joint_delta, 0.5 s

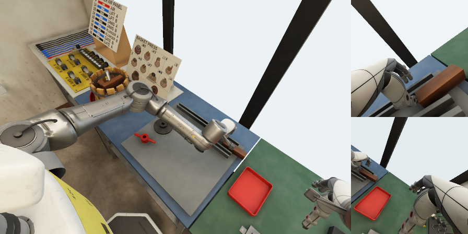R joints 69 95 -53 112 -96 67 -141, 558 -362 304, 0 0 -100, 100 0 0, 104, tips 9 -10 133, 25 112 135, 7 113 135, -11 113 131. L joints 74 25 -89 84 25 -69 98, 758 -30 54, 21 1 -98, -98 -3 -21, 44, tips 14 -20 134, 25 -81 135, 6 -81 135, -11 -43 71. Torso joints 747. Base. Camera 211 -175 782, 47 44 -77, 71 -70 3

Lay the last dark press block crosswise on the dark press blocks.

R500500500500501499499500 L553404515439596441465499t500500500i500500500r500500500 B500500500
